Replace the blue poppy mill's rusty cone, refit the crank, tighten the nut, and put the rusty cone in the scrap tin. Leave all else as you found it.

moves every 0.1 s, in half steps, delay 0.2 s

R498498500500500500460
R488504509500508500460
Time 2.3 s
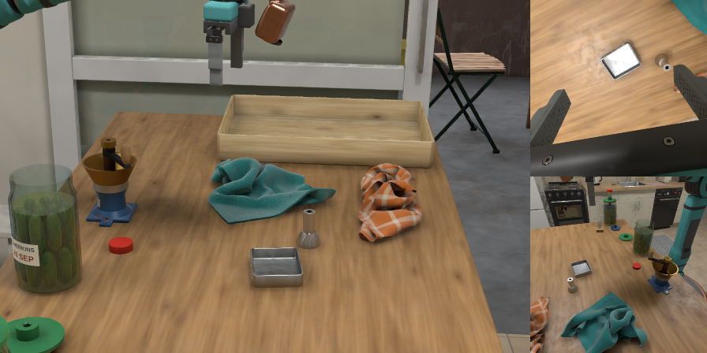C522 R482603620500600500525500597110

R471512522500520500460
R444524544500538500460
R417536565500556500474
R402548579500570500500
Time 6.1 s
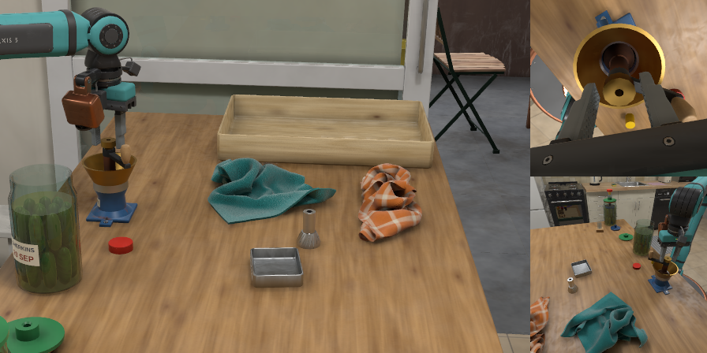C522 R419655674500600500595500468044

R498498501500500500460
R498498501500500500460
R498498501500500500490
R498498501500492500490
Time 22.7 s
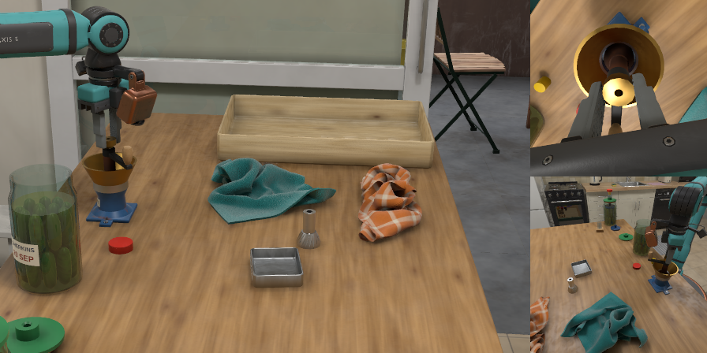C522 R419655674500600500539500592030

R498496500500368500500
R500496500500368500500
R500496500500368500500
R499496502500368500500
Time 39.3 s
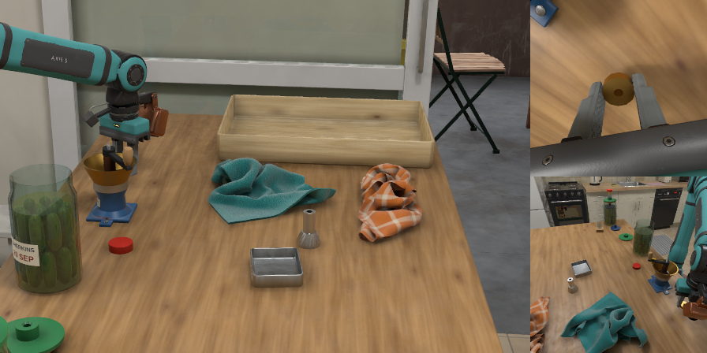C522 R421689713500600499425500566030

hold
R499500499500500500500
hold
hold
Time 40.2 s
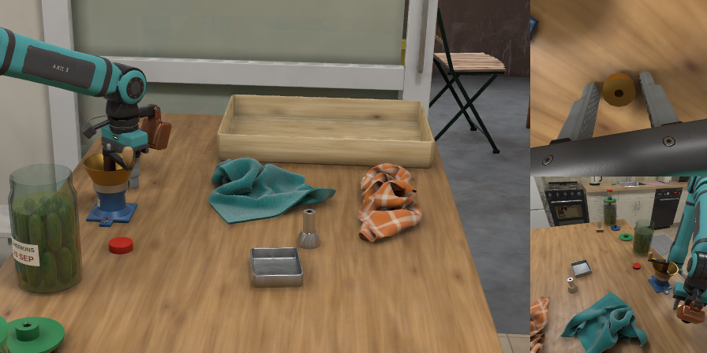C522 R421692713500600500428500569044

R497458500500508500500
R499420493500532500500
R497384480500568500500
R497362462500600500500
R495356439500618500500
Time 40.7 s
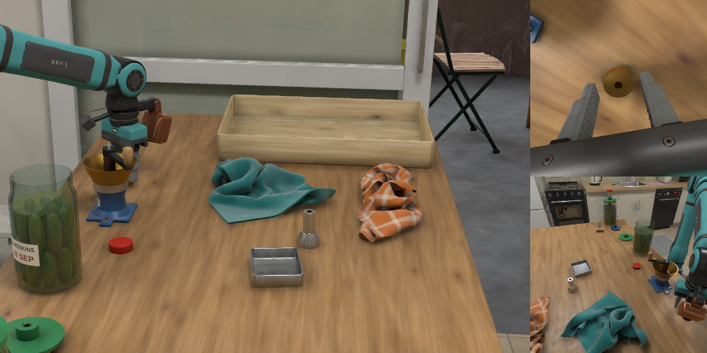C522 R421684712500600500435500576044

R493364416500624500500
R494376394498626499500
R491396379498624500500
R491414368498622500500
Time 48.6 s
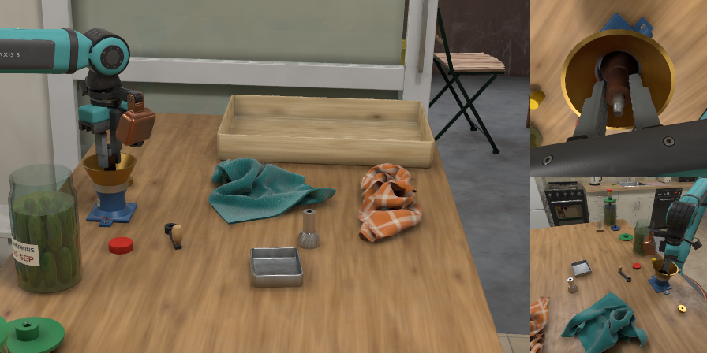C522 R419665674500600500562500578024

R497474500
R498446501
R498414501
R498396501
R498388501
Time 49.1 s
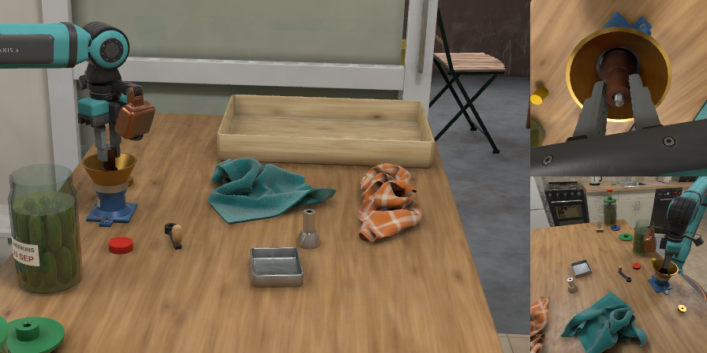C522 R419658674500600500562500578024

R501392502
R518416506500492500500
R540448512500484500500
R576496522500472500500
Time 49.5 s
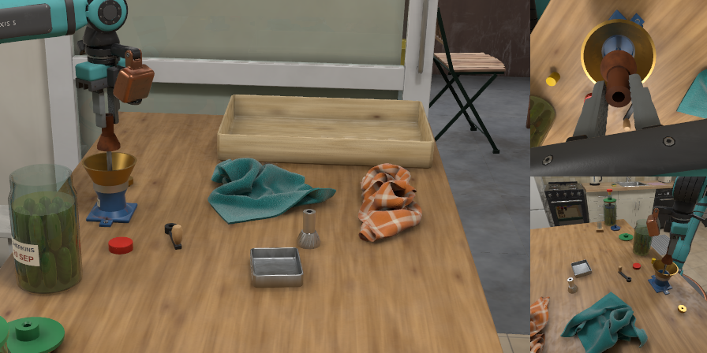C522 R419642674500600500562500578024

R604536531500462500500
R615576532500456500500
R608602530500452500500
R587624524500452500500
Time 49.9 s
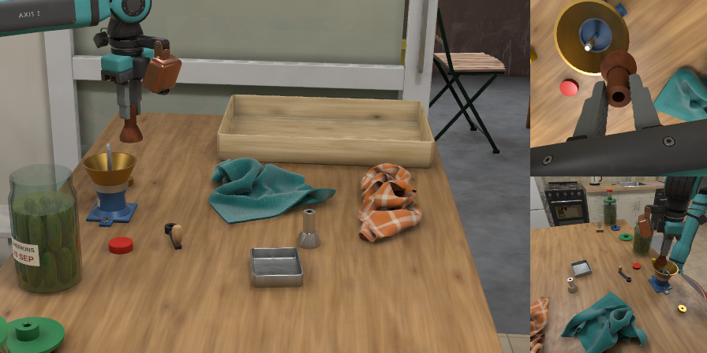C522 R436644678500600500544500590024

R568636520499452498500
R543636511499456498500
R524626507501462498500
R508594501502476500500
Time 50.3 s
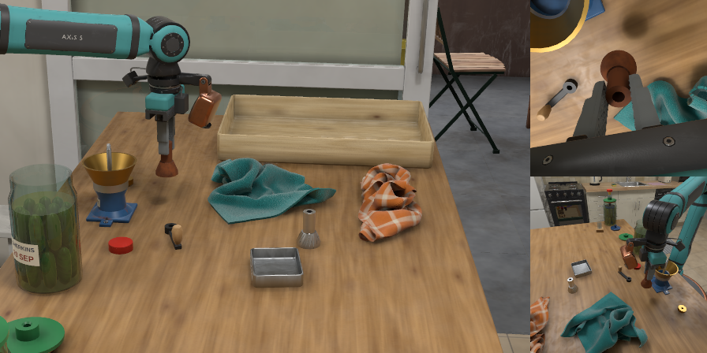C522 R450667682500600499516501599024

R500560500
R498528498
hold
R498500498
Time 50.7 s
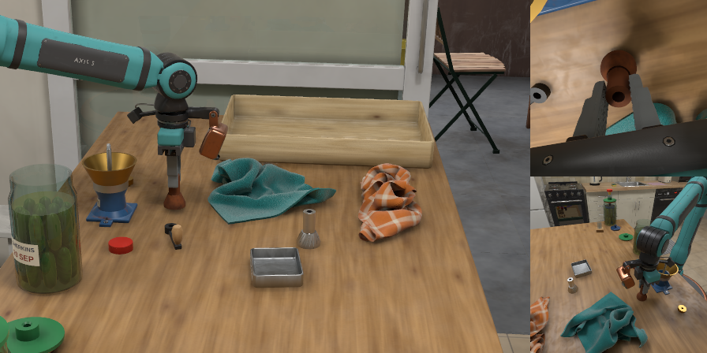C522 R451681683500600500506500600024

hold
hold
R498500498500500500520
hold
hold
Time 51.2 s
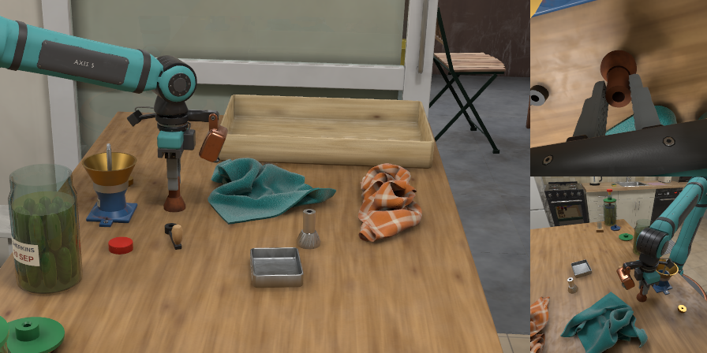C522 R451681683500600500506500600027

hold
R498486500
R498464500
R504436496500518502500
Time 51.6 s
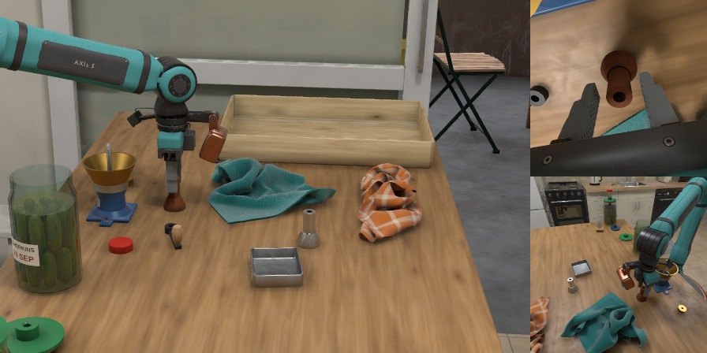C522 R451681683500600500506500600044

R513412489500548506500
R538402475503580510500
R566408459504602513500
R591426443508614512500
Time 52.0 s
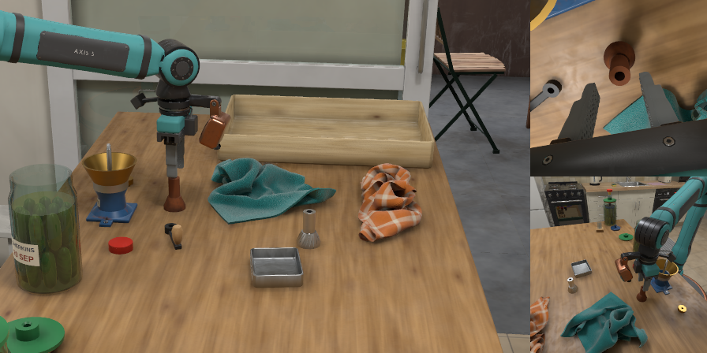C522 R453668681497600501529500596044

R608446434511620513500
R615464431513620511500
R622476428514620508500
R625488428514620504500
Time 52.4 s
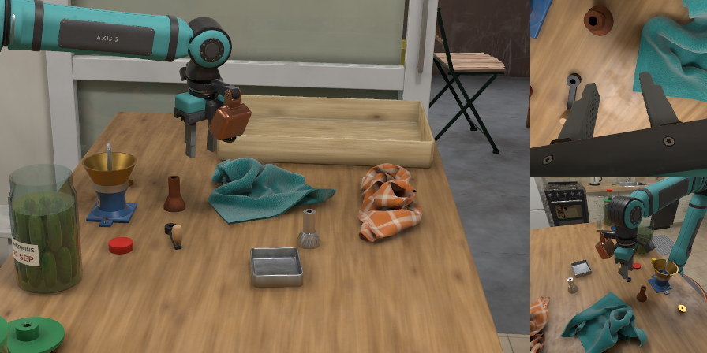C522 R471657671493599511584500554044

R627496427514620502500
R626504426515620499500
R628510425514620496500
R626520425513618492500
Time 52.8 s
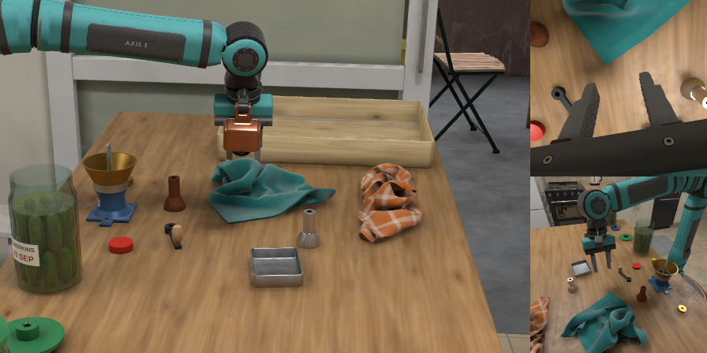C522 R494656658503598522599500483044

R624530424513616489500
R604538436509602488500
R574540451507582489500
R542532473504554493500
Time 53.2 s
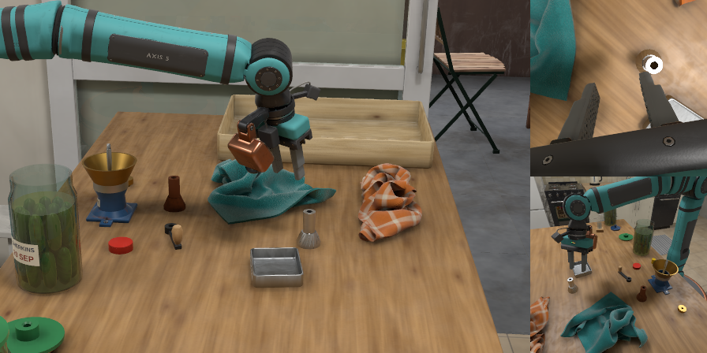C522 R515661645523595520565501424044

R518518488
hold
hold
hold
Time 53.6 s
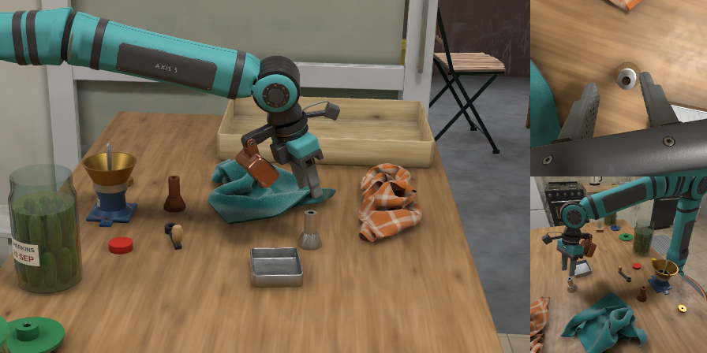C522 R521665642530594516545501411044

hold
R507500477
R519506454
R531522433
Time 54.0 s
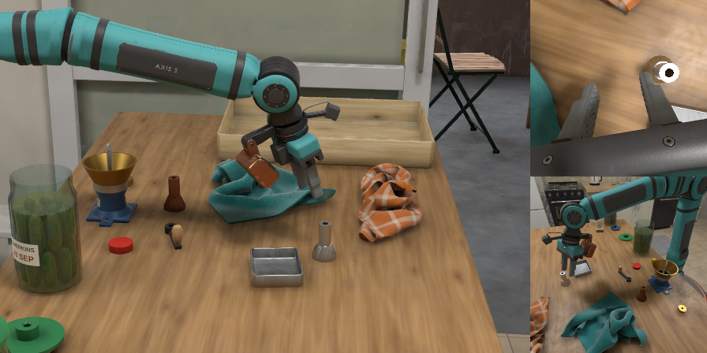C522 R521665641530594515545500411044

R534538430
R524556449
R512566472
R502560492
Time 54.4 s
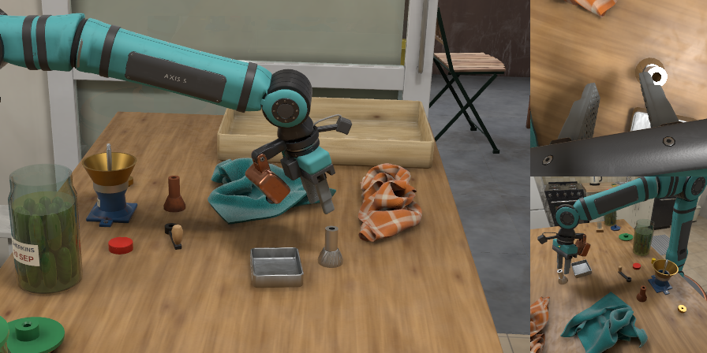C522 R527672630530594516545501411044

R498542499
R498544499
R498544499502502505500
hold
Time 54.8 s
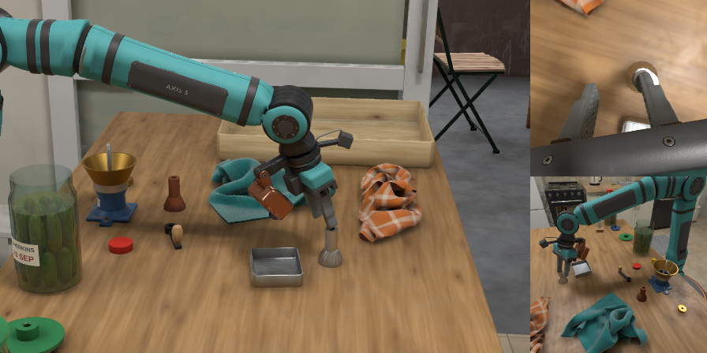C522 R528675629533593514545497411043

hold
hold
R498526499
R498508499
R498486499
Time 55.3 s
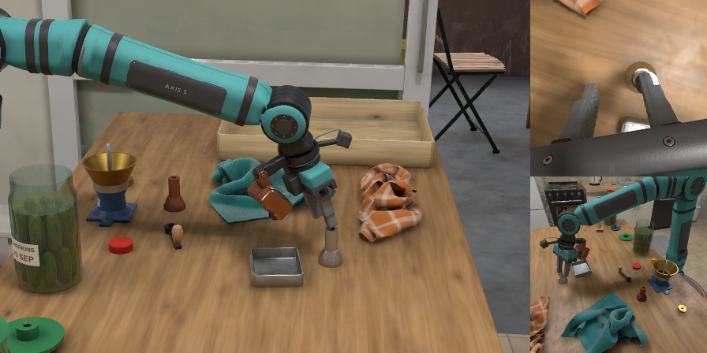C522 R528675629534593513545496411043

R499466497505504503500
R506444485506514497500
R512434472507524490500
R515460465506528487500
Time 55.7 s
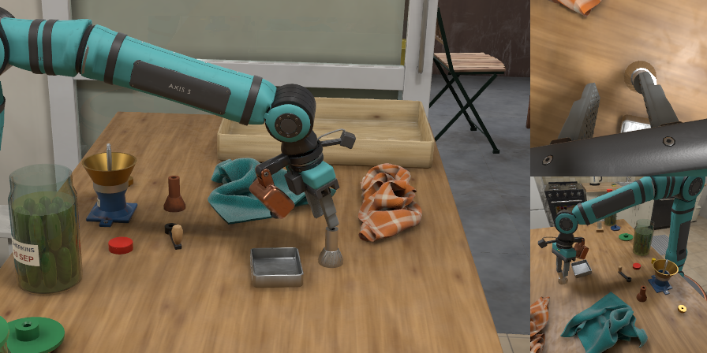C522 R528673628531594514544499410044

R515494470505524489500
R509508482
R503506491501506496500
hold
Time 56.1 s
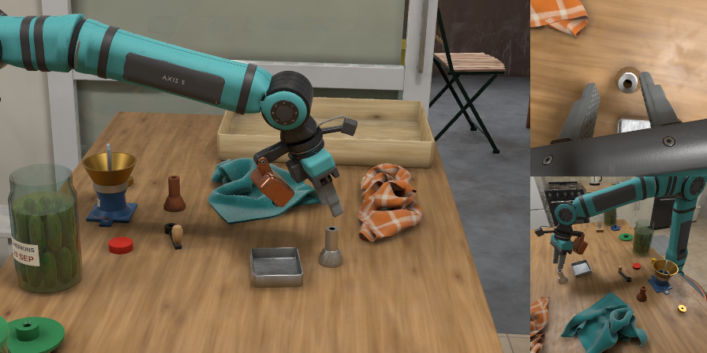C522 R531667623539591512530500405044

hold
hold
R498516499
R498534499
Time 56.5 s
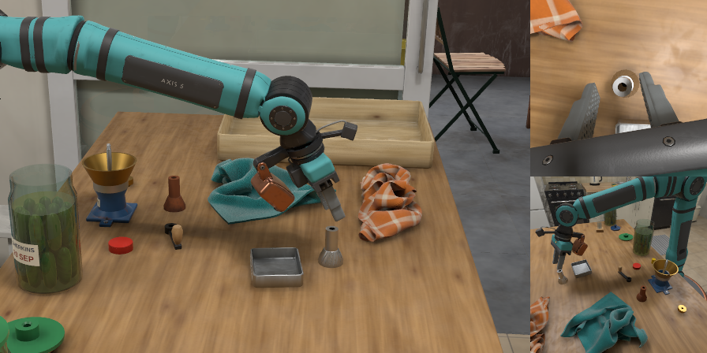C522 R531668623540591512529500404044

R498554499
R498558499
R498550499
R498534499
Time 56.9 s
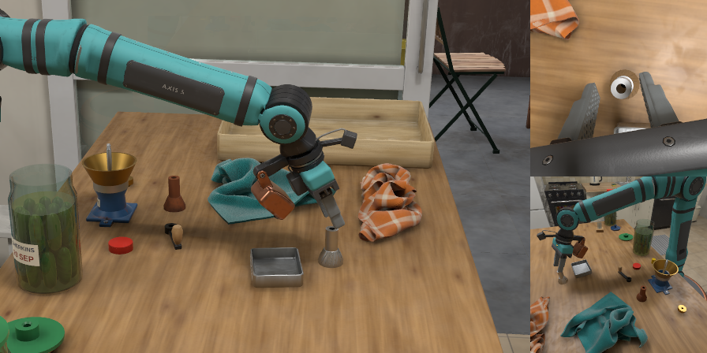C522 R531673623540591512529500404044

R496518499
hold
R498498499
hold
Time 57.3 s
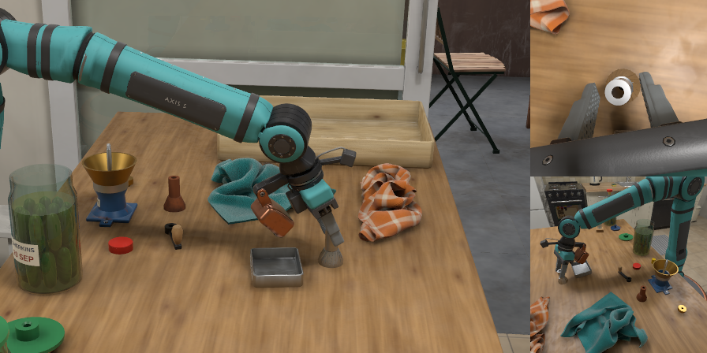C522 R531681623540591512529500404044

hold
R498498499500500500460
R498498499500500500460
R498498499500500500465
hold
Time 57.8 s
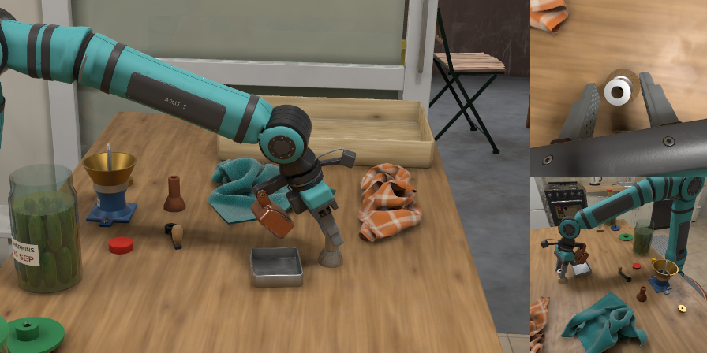C522 R531681622540591512529500404025

R497494501
R495474503500498500500
R487452507500496500500
R458426520500488500500
R424414534501482498500
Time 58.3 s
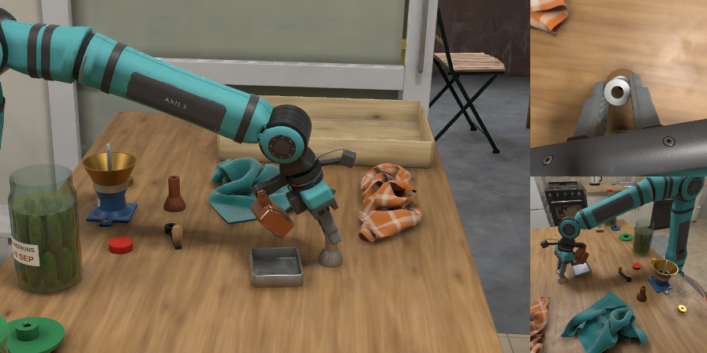C522 R531680623540591512529500404024

R392416549501476498500
R376424555501474498500
R369434562500472500500
R366442563500472500500
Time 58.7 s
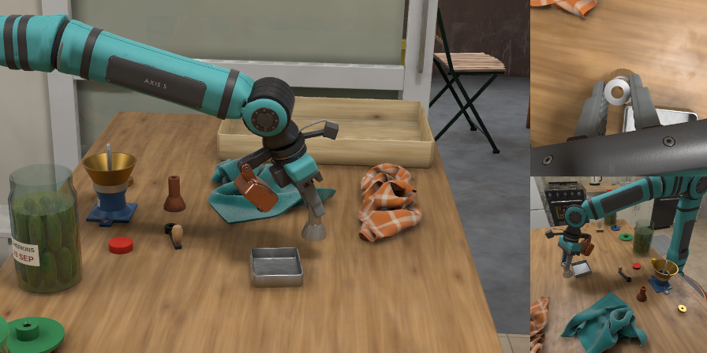C522 R518666629539590517539500408024

R363446564500472500500
R360448562500472500500
R359452565500472500500
R359454565502474501500
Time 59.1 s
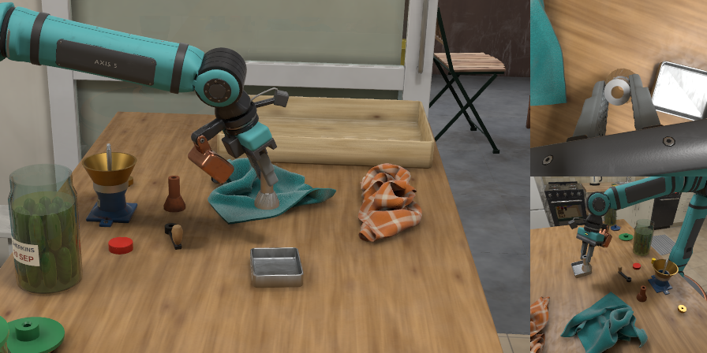C522 R495656640536590523554499416024

R359456566502472501500
R357458566500472503500
R356458565500472500500
R358462566500472500500
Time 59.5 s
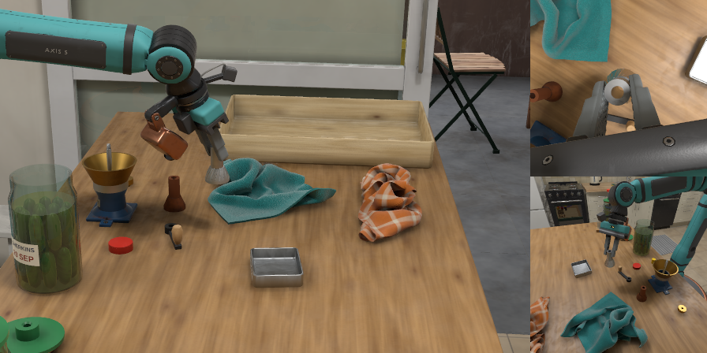C522 R470648651532590528567500426024

R357464564500472500500
R358466566500472500500
R358470566501472502500
R365474563501474502500
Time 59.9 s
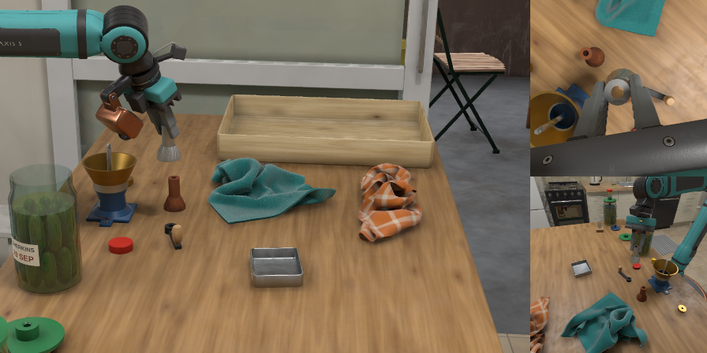C522 R446642663527591533578499438024

R387484550501478502500
R417494537500484500500
R453498523
hold
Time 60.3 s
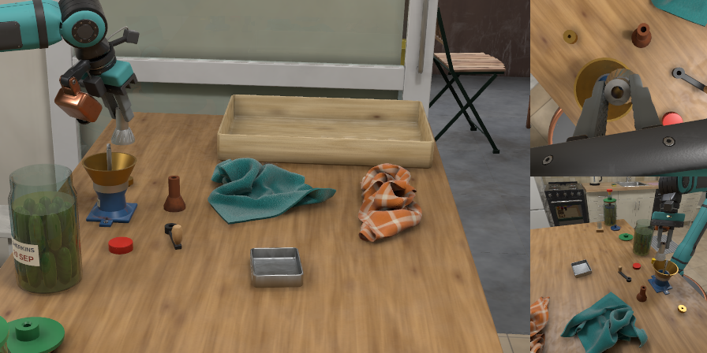C522 R423639673522591536586499450024

R496498505501498502500
hold
hold
R498510501
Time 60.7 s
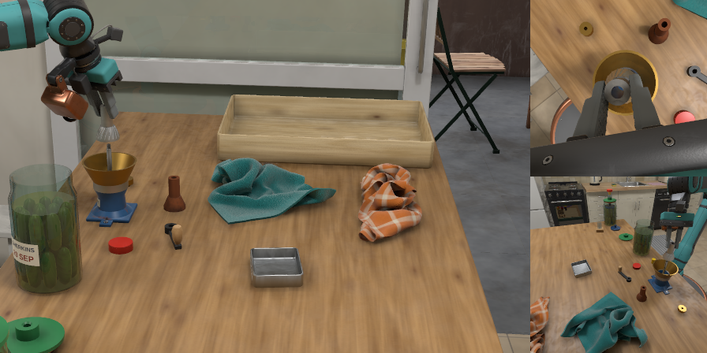C522 R420639675520591537588500452024

R498520501
R498528501
R500526500
R500534500
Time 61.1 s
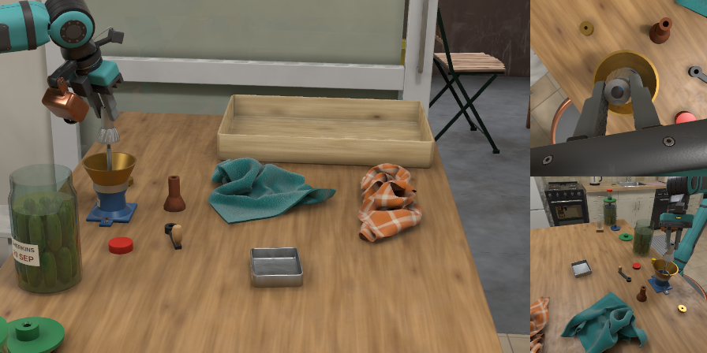C522 R419641675520591537588500452024

R500546500
R498558501
R498564501
R497568499
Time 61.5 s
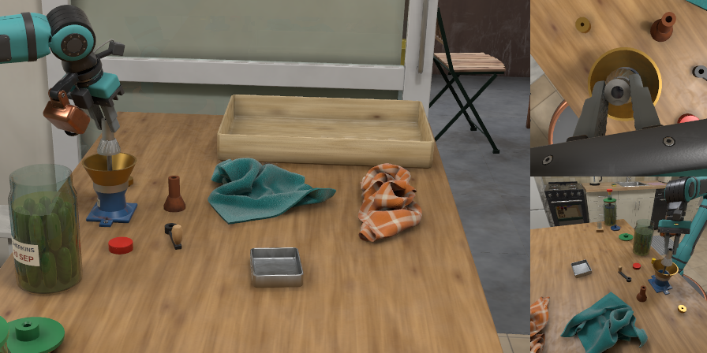C522 R420649675520591537588500452024

R499568498
R499556498
R500542500
R498522501
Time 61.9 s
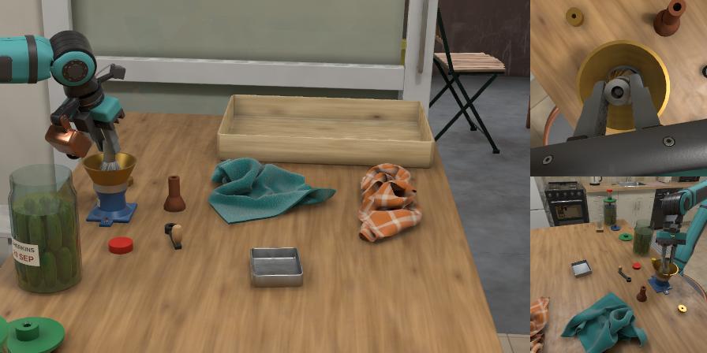C522 R420661675520591537588500452024

hold
R498500501
hold
hold
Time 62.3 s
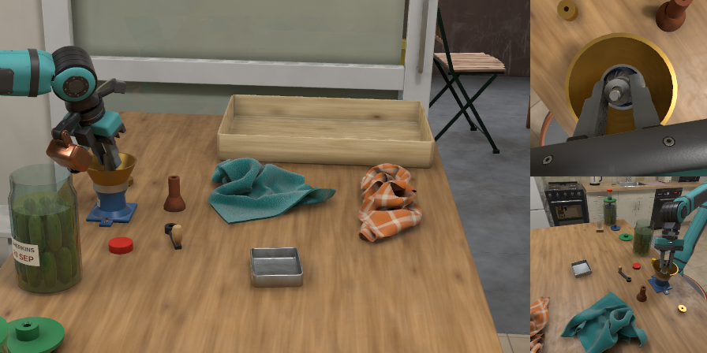C522 R419665675520591537588500452024

R500500500500500500519
hold
hold
hold
R498486501
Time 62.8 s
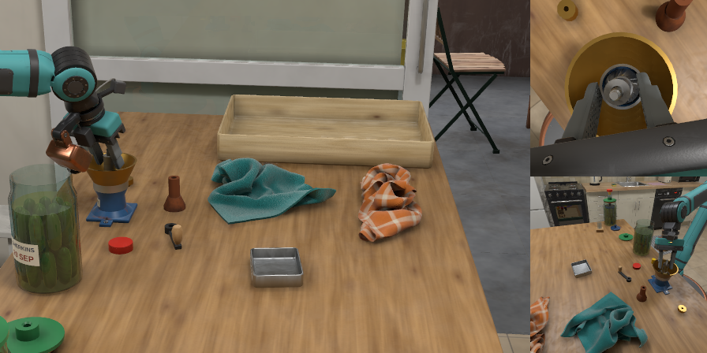C522 R420665675520591537588500452043

R498462501
R500438500
R501420502498498501500
R512426494495490503500
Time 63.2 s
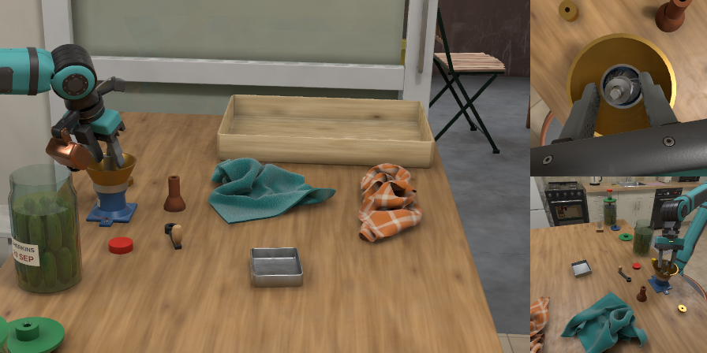C522 R419663675520591537588500452043

R531446482489480506500
R560484463483466506500
R588518446476452509500
R604550433469442508500
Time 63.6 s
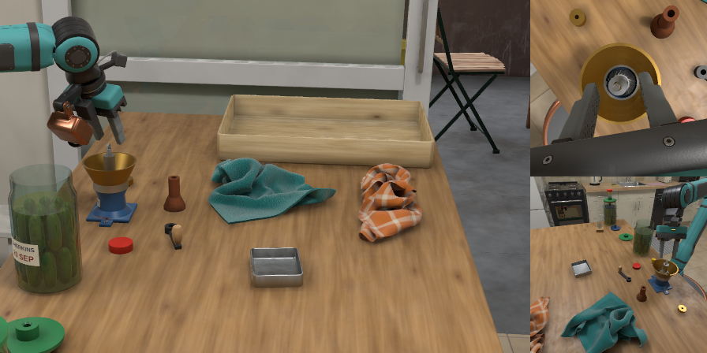C522 R422650672516592535591500459043

R609574428464438507500
R602592431464436502500
R589606437464436500500
R567604450468444497500
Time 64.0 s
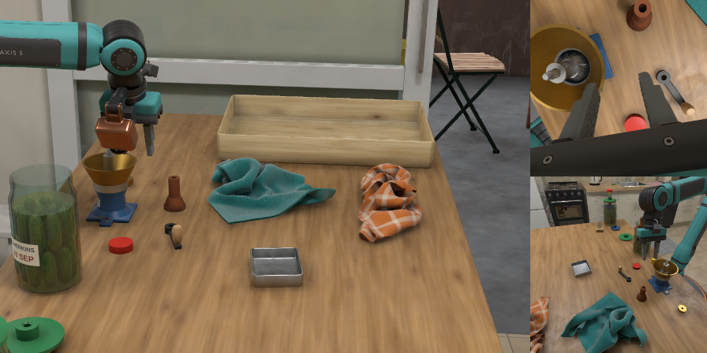C522 R438657663503597523599500487043

R543590467472456496500
R519562483481470495500
R506532493
hold
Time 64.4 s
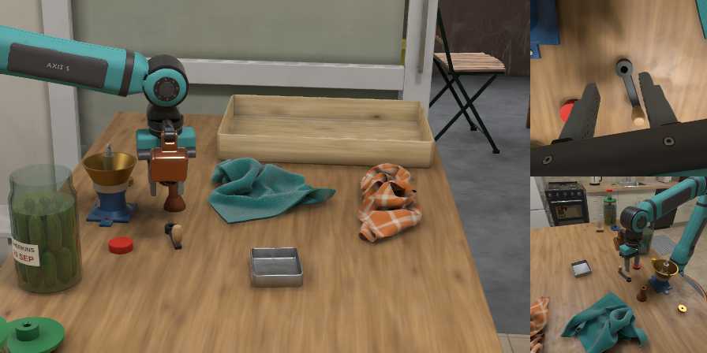C522 R452676653499600503597500524043

hold
hold
R500518500
R500538500
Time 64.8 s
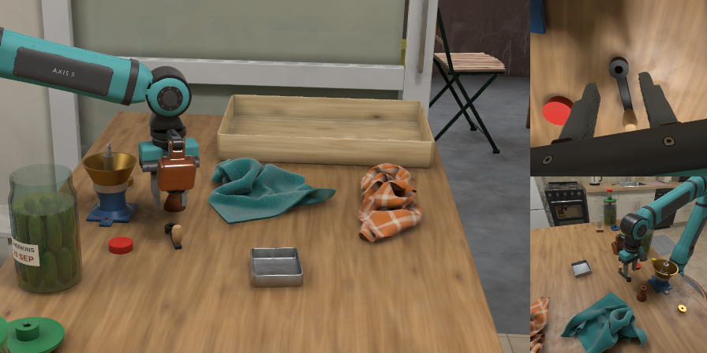C522 R452679653500600500596500528043

R498558499
R498562499
R498552499
R498536499
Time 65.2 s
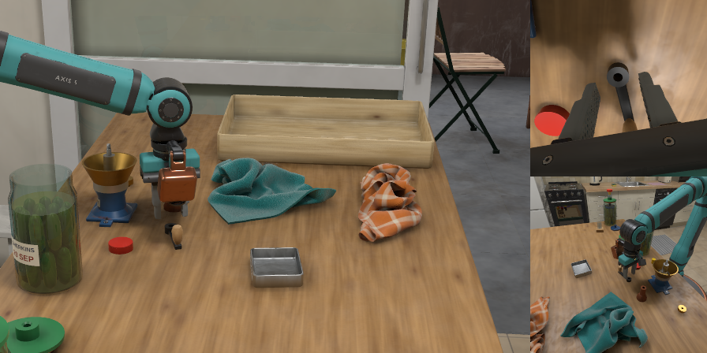C522 R452687653500600500596500528043

R498518499
hold
hold
hold
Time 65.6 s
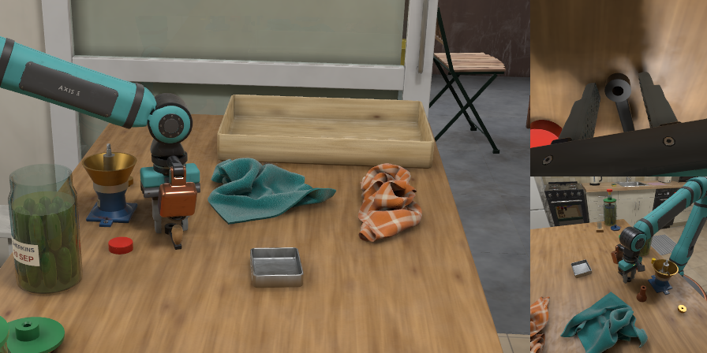C522 R452692653500600500596500528043

R498498499500500500460
R498498499500500500460
R498498499500500500461
hold
R498494499
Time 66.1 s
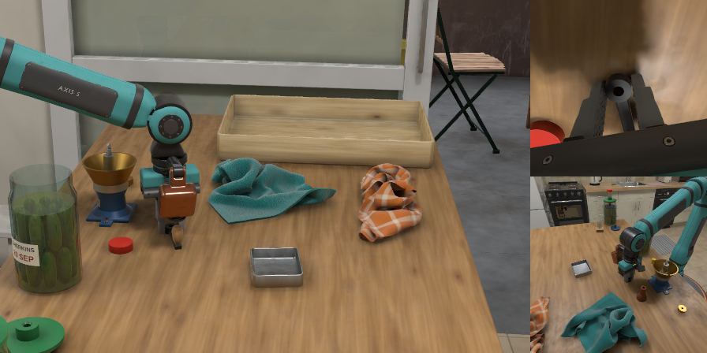C522 R452693653500600500596500528024

R498472501500498500500
R495444503500494500500
R487406509500486500500
R474378515501478498500
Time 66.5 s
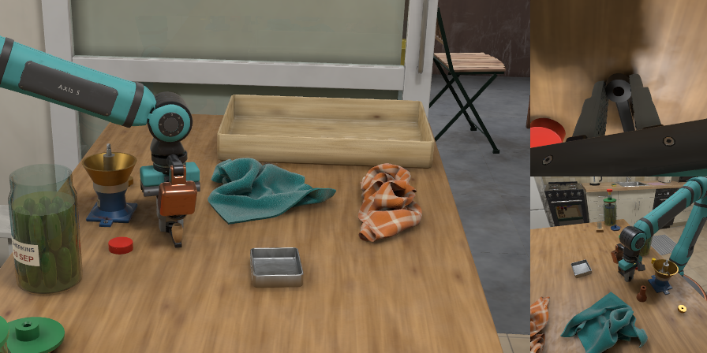C522 R452689653500600500596500530024

R455366527500472500500
R436368540500470500500
R417382552500470500500
R402396561502470501500
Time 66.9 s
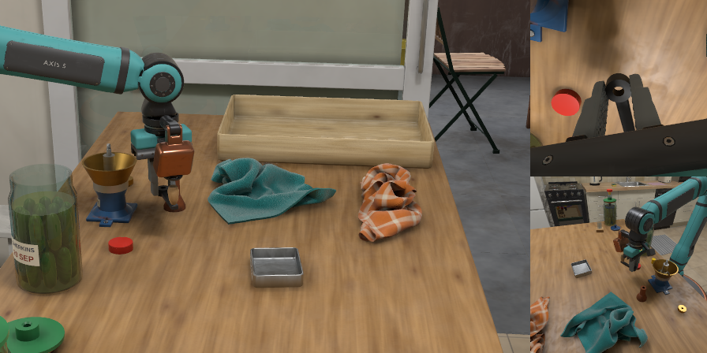C522 R446667657500600499590500543024

R392418567502472501500
R391438570502472501500
R407466558502478501500
R431488544500482503500
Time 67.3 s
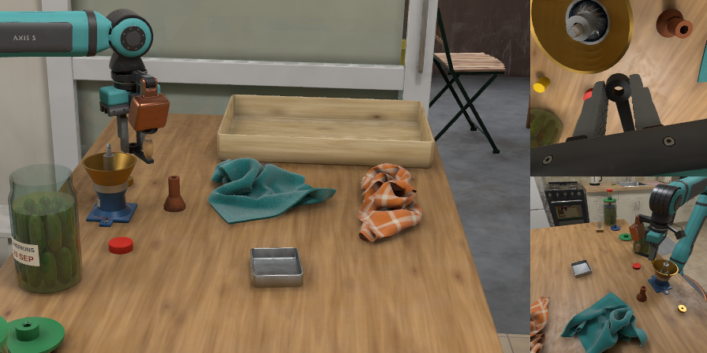C522 R428652668501600500581500558024

R460502525
hold
hold
hold
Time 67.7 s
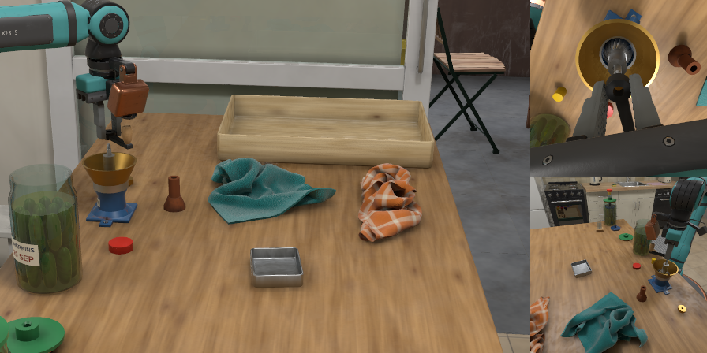C522 R419650674500600500576500565024

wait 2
R497510500
R497520500
R499524502
R499522502
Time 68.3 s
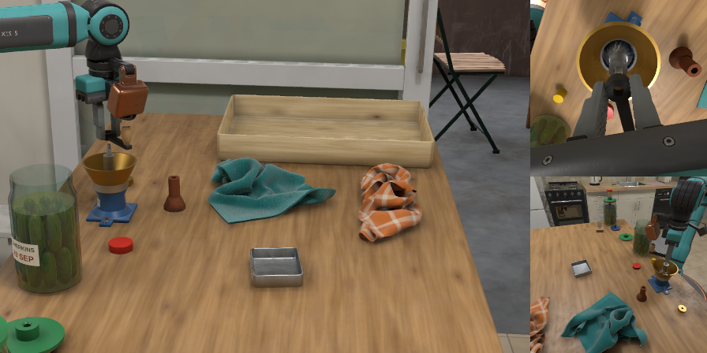C522 R419652674499600500576500565024

R499520502
R498522499
R498522499
R498522499
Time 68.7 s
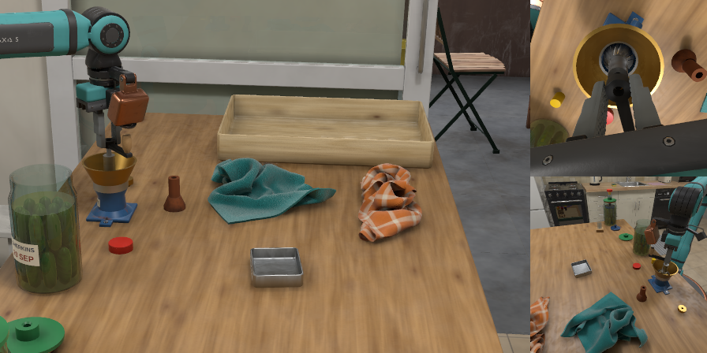C522 R419656674499600500576500565024

R499514502500500497500
hold
hold
R497498500500500500500
